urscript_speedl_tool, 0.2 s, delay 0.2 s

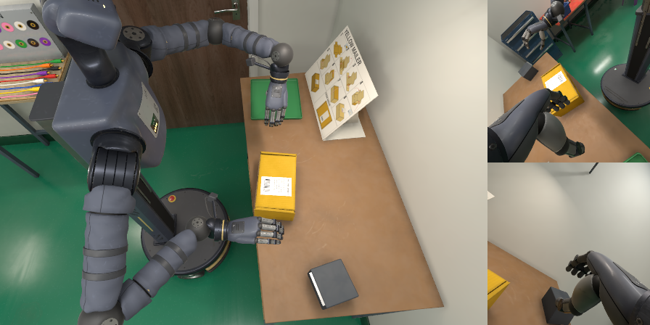R 51 856 264, 74 67 -3, 67 -74 -3, 56, tips 15 11 124, 21 82 126, 4 82 126, -12 83 121, -27 84 109. L 64 833 716, -5 98 20, 12 -19 97, 81, tips 15 1 124, 21 -94 125, 4 -95 125, -13 -95 121, -27 -95 106. Base. Camera 1901, -3 86 51, 100 4 0

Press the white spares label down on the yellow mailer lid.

halt
